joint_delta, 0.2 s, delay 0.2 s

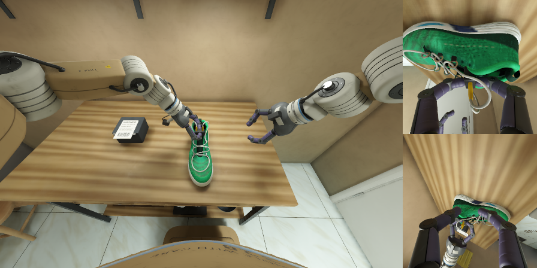R joints 106 50 -90 125 -63 -4 -18, 424 -173 182, 39 42 -82, -91 1 -43, 31, tips 0 -25 146, 0 23 147. L joints 101 13 -107 75 -43 25 -16, 472 -1 116, 1 -57 -82, 100 1 0, 14, tips 0 16 129, 0 -14 130. Torso joints 454. Base. Head 0 48. Camera 105 -1 521, 67 0 -75, 0 -100 0

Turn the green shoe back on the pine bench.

R500500500501500500500501t500500501i500500500 L506502504504496500506486t500492495i500515491 B500500500 E500499
